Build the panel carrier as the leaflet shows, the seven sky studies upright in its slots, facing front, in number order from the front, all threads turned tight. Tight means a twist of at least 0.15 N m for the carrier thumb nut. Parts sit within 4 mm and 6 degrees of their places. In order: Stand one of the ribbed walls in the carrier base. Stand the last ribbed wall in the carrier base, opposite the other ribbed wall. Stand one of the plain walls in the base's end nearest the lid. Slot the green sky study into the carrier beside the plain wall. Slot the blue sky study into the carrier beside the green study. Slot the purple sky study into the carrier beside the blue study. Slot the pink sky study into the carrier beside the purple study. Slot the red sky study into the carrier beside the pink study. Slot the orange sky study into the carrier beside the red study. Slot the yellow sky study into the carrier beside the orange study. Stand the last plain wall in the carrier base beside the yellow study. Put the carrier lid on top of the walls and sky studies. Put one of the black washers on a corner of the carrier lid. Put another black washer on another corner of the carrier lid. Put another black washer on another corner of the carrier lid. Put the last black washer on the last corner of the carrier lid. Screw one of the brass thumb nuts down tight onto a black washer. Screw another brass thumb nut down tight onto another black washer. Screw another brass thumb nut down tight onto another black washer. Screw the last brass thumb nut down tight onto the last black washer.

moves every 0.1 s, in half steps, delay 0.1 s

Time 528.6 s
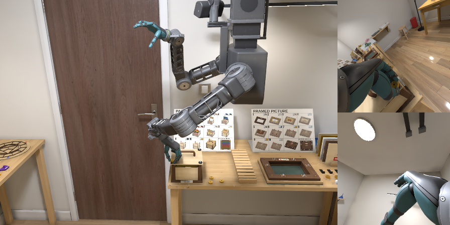C521 R470542630439533428453412500096t515488623i521606624m504606625r487607622e520624715 L500716622500600500405500530016t516469623i524438625m506437625r490457556e514634562

Lt500487496i498507498m500506498
Lt500496499i499502499m500502499
L500496500500490500500t500501500i500499500m500499500
L500498500500452500500t500503500i500497500m500497500e511502469
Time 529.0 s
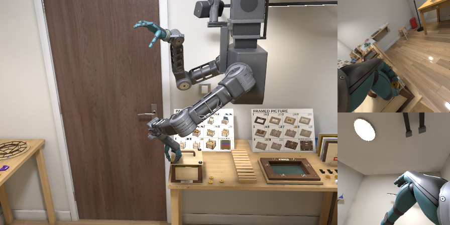C521 R470542630439533428453412500096t515488623i521606624m504606625r487607622e520624715 L501716622500600500405500530017t516469624i524438625m506437625r490457556e514634562

L500498500502412501500t500503500i500497500m500496500
L499500497503392499500m500497500
L502500497503388499500i500498500r500500501e548508411
L502500497503386499500t500502500m500499500r500502505
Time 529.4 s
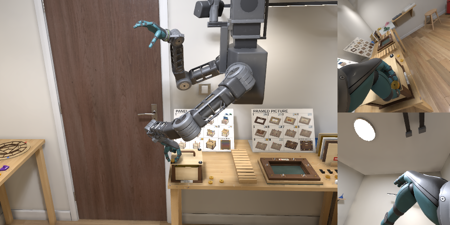C521 R470542630439533428453412500096t515488623i521606624m504606625r487607622e520623715 L500715622499600500403499478024t516472624i524434625m506433625r490457556e518636551

L501500498503386499500r500501505
L504502498503388499500i500499500r500501505
L503502499502390501500r500501505e559490426
L504500501503396499500r500501505e561498442
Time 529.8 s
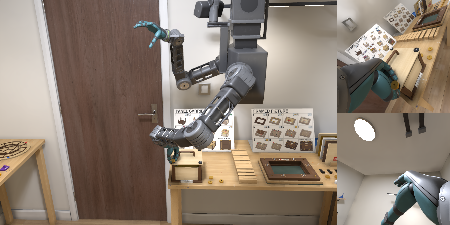C521 R470542630439533428453412500096t515488623i521606624m504606625r487607622e520624715 L501715622500600499450499413027t515474624i524433625m506432625r490459561e530636533

L505500503504404501500e578526459
L505500503504410501500e597550478
L503500502502412501500
L500500500499414502500e587552508
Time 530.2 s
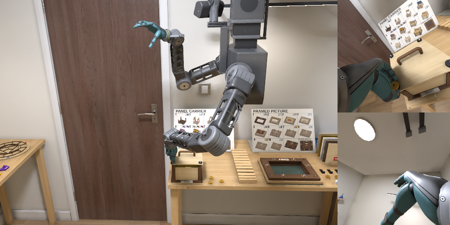C521 R470542630439533428453412500096t515488623i521606624m504606625r487607622e520623715 L502716622501600500527500404027t515474624i524432625m506432625r490460566e550643525

L501500503501410503500
L502502504502402501500
L500502500502394501500
L498500499499388502500
